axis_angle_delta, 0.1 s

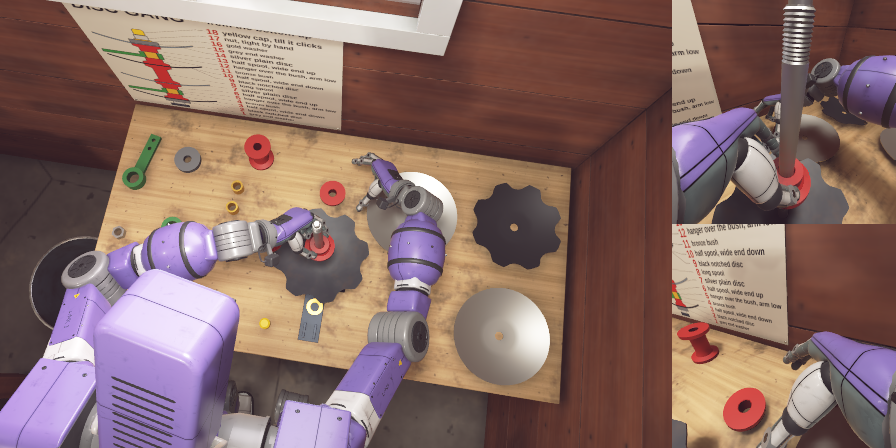R 661 -188 83, -11 56 -82, 98 19 0, 96, tips 15 -12 123, 24 106 124, 7 106 126, -10 40 66. L 475 -124 189, -20 -54 -82, -94 34 0, 21, tips 14 -21 124, 14 -71 125, 6 -45 63, -10 -43 56. Base. Camera 219 -202 1349, 25 4 -97, 17 -99 0

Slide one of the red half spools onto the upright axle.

right position: 0.0 0.0 0.0; thumb: 0.0 0.0 -0.1; index: 0.0 0.0 0.0; middle: 0.0 0.0 0.0; ring: 0.0 0.0 -0.1
left position: 0.0 0.1 -5.1; rotation: 0.15 -0.46 0.87 0.2; gripper: 0.7; thumb: 0.3 -2.5 -0.7; index: 0.4 2.4 -0.7; middle: 0.0 0.0 0.0; ring: 0.0 0.1 0.0
base: 0.0 0.0 0.0
